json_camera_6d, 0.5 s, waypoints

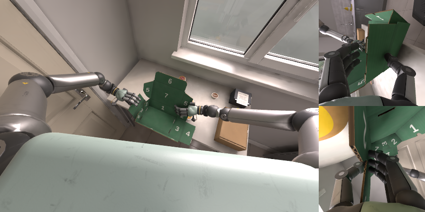R 120 20 757, -89 -5 46, -40 59 -70, 0, tips 0 -18 142, 23 -1 145, 0 -3 143, -23 -5 143. L -156 -14 725, 85 52 11, -32 33 89, 60, tips 0 41 145, 23 -38 147, 0 -37 146, -23 -38 147. Base. Head 7 61. Camera 755, 0 -48 -88
{"right": {"position": [0.120, 0.020, 0.757], "rotation": [0.234, 0.807, 0.542, -0.398, 0.588, -0.704], "gripper": 0.000, "thumb": [0.000, -0.018, 0.142], "index": [0.023, -0.001, 0.145], "middle": [0.000, -0.003, 0.143], "ring": [-0.023, -0.005, 0.143]}, "left": {"position": [-0.156, -0.014, 0.725], "rotation": [-0.423, 0.789, -0.445, -0.319, 0.330, 0.888], "gripper": 0.060, "thumb": [0.000, 0.041, 0.145], "index": [0.023, -0.038, 0.147], "middle": [0.000, -0.037, 0.146], "ring": [-0.023, -0.038, 0.147]}, "base": [0.000, 0.000, 0.000], "head": [0.117, 1.066]}

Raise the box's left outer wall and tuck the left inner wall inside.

{"right": {"position": [0.118, 0.026, 0.759], "rotation": [0.249, 0.796, 0.551, -0.404, 0.603, -0.688], "gripper": 0.000, "thumb": [0.000, 0.005, 0.131], "index": [0.023, -0.016, 0.137], "middle": [0.000, -0.013, 0.138], "ring": [-0.023, -0.012, 0.140]}, "left": {"position": [-0.151, -0.013, 0.719], "rotation": [-0.441, 0.782, -0.440, -0.248, 0.365, 0.897], "gripper": 0.060, "thumb": [0.000, 0.040, 0.146], "index": [0.023, -0.038, 0.147], "middle": [0.000, -0.038, 0.146], "ring": [-0.023, -0.038, 0.147]}, "base": [0.000, 0.000, 0.000], "head": [0.117, 1.066]}
